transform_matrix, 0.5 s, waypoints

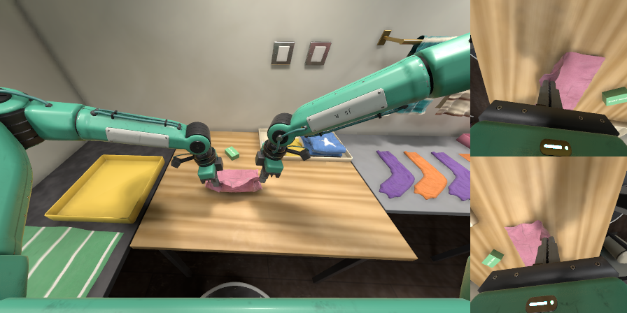R 492 -98 893, 0 14 -99, -100 -1 0, 2. L 494 71 867, 2 -16 -99, 100 2 1, 2. Base. Head 0 43. Camera 138 0 1334, 73 0 -69, 0 -100 0
right matrix: 0.013 -1.000 -0.002 0.492 -0.990 -0.013 0.139 -0.098 -0.139 0.000 -0.990 0.893; gripper: 0.002
left matrix: -0.020 1.000 0.017 0.494 0.987 0.023 -0.161 0.071 -0.162 0.014 -0.987 0.867; gripper: 0.002
base: 0.000 0.000 0.000
head: 0.001 0.752

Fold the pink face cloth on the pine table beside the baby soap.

right matrix: 0.013 -1.000 -0.007 0.488 -0.990 -0.013 0.139 -0.097 -0.139 0.006 -0.990 0.889; gripper: 0.005
left matrix: -0.022 1.000 0.007 0.490 0.987 0.023 -0.162 0.072 -0.162 0.003 -0.987 0.863; gripper: 0.001
